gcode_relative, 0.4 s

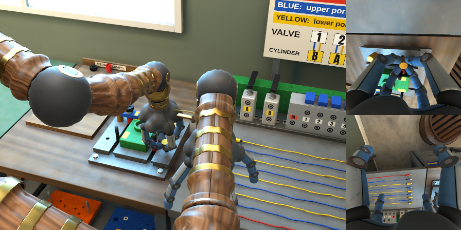R 620 -163 223, 0 0 -100, 0 100 0, 195, tips 0 -110 179, 109 0 179, 0 109 179, -109 0 179. L 619 189 83, 11 13 -99, 10 -99 -12, 18, tips 0 19 178, 18 0 178, 0 -18 177, -19 0 178. Base. Camera 328 -757 952, 25 75 -61, 94 -34 -3

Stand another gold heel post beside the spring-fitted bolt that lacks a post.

T2 G91 G1 X0.5 Y2.7 Z-0.1 A0.5 B-0.2 C0.0 S3.5
